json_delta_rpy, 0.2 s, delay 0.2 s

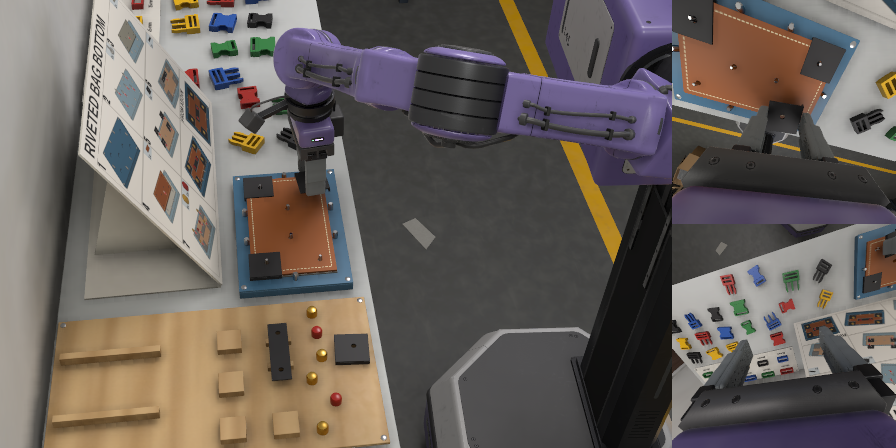R 598 -266 1104, 0 0 -100, 0 100 0, 94. L 497 14 917, -1 0 -100, 19 -98 0, 45. Base. Camera 510 1043 1848, -3 -70 -71, -100 4 1

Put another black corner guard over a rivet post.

{"left": {"position": {"x": 1.0, "y": -3.2, "z": -2.7}, "rotation": {"roll": 0.0, "pitch": 0.3, "yaw": -0.7}, "grip": 0.37}}
